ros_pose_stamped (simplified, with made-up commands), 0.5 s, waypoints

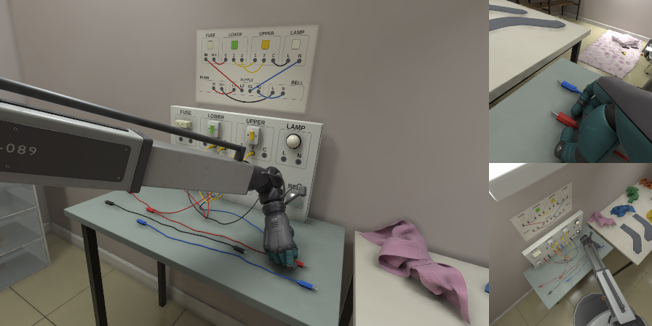R 701 -229 783, 30 -36 -88, -85 -51 -9, 7, tips 17 29 104, 18 66 105, 6 36 87, -9 31 78, -18 32 70. Base. Camera 239 -446 1191, 70 65 -29, 70 -71 8
pose: {position: {x: 0.7006, y: -0.2291, z: 0.7827}, orientation: {x: 0.840, y: -0.486, z: 0.229, w: 0.081}}
gripper: {position: 0.0065}
thumb: {thumb_x: 0.0172, thumb_y: 0.0294, thumb_z: 0.1043}
index: {index_x: 0.0181, index_y: 0.0658, index_z: 0.1048}
middle: {middle_x: 0.0064, middle_y: 0.0361, middle_z: 0.0867}
ring: {ring_x: -0.0086, ring_y: 0.0311, ring_z: 0.0782}
little: {little_x: -0.0185, little_y: 0.0321, little_z: 0.0701}
base: {forward: 0.0000, left: 0.0000, turn_left: 0.000}

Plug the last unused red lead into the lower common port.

pose: {position: {x: 0.7007, y: -0.2310, z: 0.7715}, orientation: {x: 0.840, y: -0.485, z: 0.229, w: 0.081}}
gripper: {position: 0.0000}
thumb: {thumb_x: 0.0172, thumb_y: 0.0344, thumb_z: 0.1043}
index: {index_x: 0.0185, index_y: 0.0618, index_z: 0.1045}
middle: {middle_x: 0.0063, middle_y: 0.0362, middle_z: 0.0868}
ring: {ring_x: -0.0089, ring_y: 0.0307, ring_z: 0.0770}
little: {little_x: -0.0184, little_y: 0.0322, little_z: 0.0705}
